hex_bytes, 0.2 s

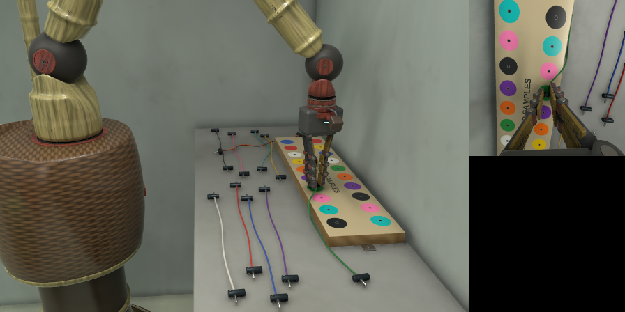R 201 418 891, 2 100 1, -97 2 -25, 14. Base. Camera 475, 0 37 93, 100 0 0

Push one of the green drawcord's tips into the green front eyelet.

8087E87BB800800800E49800800800
